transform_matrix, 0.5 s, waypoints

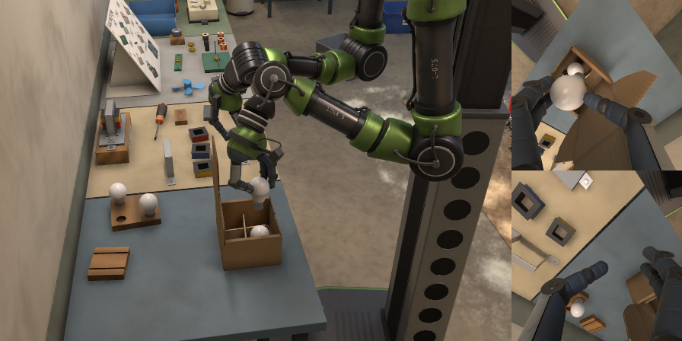R 443 -60 977, 3 1 -100, -88 48 -3, 43, tips 0 5 138, 12 66 146, -12 65 146. L 367 243 1032, 0 6 -100, 66 75 5, 37, tips 0 -8 136, 12 -62 147, -12 -61 147. Base. Camera 304 1170 1734, 4 -82 -57, -100 -5 -1
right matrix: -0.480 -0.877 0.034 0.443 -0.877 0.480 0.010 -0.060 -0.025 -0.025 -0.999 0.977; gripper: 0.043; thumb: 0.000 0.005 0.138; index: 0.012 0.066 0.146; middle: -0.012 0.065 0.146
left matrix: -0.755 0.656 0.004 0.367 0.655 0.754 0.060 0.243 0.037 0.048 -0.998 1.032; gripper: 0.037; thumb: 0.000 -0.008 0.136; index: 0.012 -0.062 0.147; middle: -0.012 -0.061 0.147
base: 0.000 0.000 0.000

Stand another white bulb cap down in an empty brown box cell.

right matrix: -0.480 -0.877 0.034 0.443 -0.877 0.480 0.010 -0.061 -0.025 -0.025 -0.999 0.977; middle: -0.012 0.065 0.147
left matrix: -0.788 0.616 0.002 0.377 0.616 0.787 -0.026 0.178 -0.017 -0.020 -1.000 0.956; gripper: 0.022; thumb: 0.000 -0.012 0.132; index: 0.012 -0.057 0.147; middle: -0.012 -0.057 0.147
